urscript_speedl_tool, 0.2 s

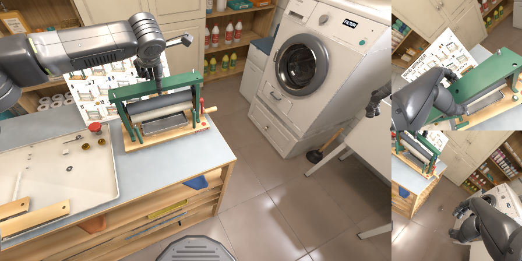R 404 274 257, 0 100 0, -35 0 94, 33, tips 15 23 125, 24 70 126, 6 71 126, -10 40 66, -21 39 60. L -134 370 507, -1 100 -4, 36 -4 -93, 65, tips 15 -7 125, 23 -86 125, 7 -87 126, -10 -40 66, -22 -39 60. Base. Head 0 50. Camera 1438, 0 77 64, 100 0 0

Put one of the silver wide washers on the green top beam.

speedl(in_tool([0.000, 0.000, 0.000, 0.00, 0.00, 0.00]), a=5) # right
rq_move(167) # right
set_thumb([0.000, 0.000, 0.000]) # right
set_index([0.000, 0.000, 0.000]) # right
set_middle([0.000, 0.000, 0.000]) # right
set_ring([0.000, 0.000, 0.000]) # right
set_little([0.000, 0.000, 0.000]) # right
speedl(in_tool([-0.001, 0.003, -0.040, 0.00, 0.00, 0.00]), a=5) # left
rq_move(83) # left
set_thumb([0.000, 0.000, 0.000]) # left
set_index([0.000, 0.000, 0.000]) # left
set_middle([0.000, 0.000, 0.000]) # left
set_ring([0.000, 0.000, 0.000]) # left
set_little([0.000, 0.000, 0.000]) # left
set_base([0.000, 0.000, 0.00])
set_head([0.00, 0.00])
